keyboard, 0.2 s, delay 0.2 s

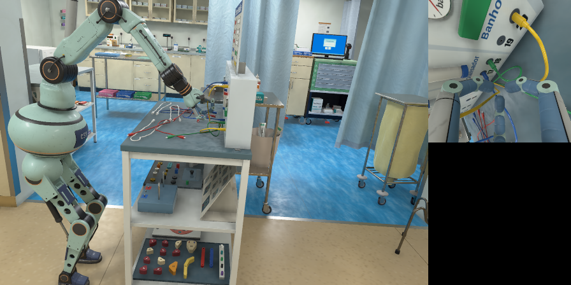R -2 369 1446, 65 71 27, -74 67 1, 22, tips 0 -19 133, 16 9 132, -16 10 133. Base. Camera 1336, 2 33 94, 100 -7 0

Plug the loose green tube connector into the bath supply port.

> a5 r2 k9 q9 l2 x1
